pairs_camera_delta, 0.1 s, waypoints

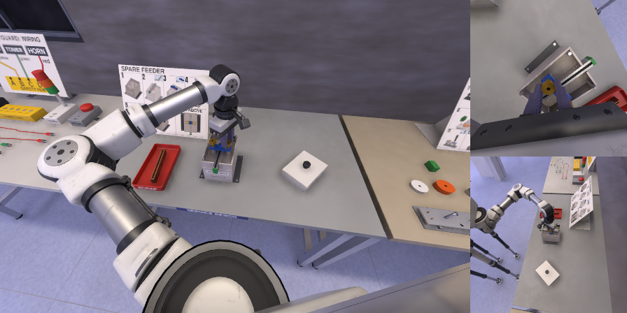R -27 -51 623, 0 65 76, -60 61 -52, 24. Base. Camera 583, 0 -66 -75

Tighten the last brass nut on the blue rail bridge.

position x=+0 y=+0 z=+0 rotation rx=+0.0 ry=-0.2 rz=-0.4 grip=+16 | base forward=+0 left=+0 turn_left=+0.0
